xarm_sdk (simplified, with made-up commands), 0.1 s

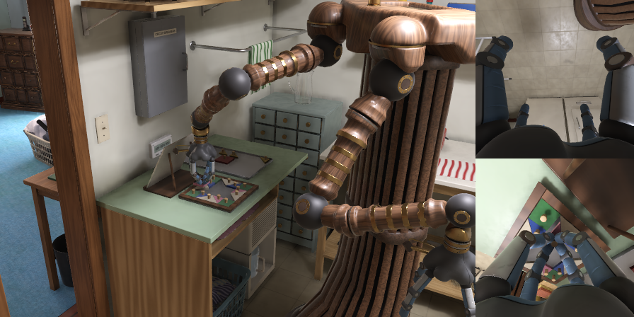R 552 -390 70, 0 0 -100, -74 -68 0, 9, tips 0 -14 179, 13 0 179, 0 14 179, -15 0 179. L 80 623 136, 0 0 -100, 0 -100 0, 195, tips 0 110 179, 110 0 179, 0 -110 179, -110 0 179. Base. Camera 823 1430 959, -21 -89 -39, -97 23 1
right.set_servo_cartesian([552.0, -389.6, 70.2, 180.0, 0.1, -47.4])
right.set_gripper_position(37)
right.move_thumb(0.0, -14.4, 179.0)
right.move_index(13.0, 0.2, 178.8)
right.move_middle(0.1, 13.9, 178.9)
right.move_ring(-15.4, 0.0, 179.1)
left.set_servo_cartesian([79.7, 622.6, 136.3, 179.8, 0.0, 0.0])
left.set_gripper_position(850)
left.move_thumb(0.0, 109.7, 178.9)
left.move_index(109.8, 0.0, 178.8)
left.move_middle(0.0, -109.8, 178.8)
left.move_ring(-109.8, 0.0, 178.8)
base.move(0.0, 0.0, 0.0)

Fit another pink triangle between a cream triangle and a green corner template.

right.set_servo_cartesian([551.8, -389.7, 64.9, 180.0, 0.1, -47.4])
right.set_gripper_position(0)
right.move_thumb(0.0, -5.8, 174.3)
right.move_index(2.0, -0.6, 172.7)
right.move_middle(-1.7, 2.0, 172.8)
right.move_ring(-1.8, 0.0, 171.8)
left.set_servo_cartesian([79.7, 622.8, 136.2, 179.9, 0.0, 0.0])
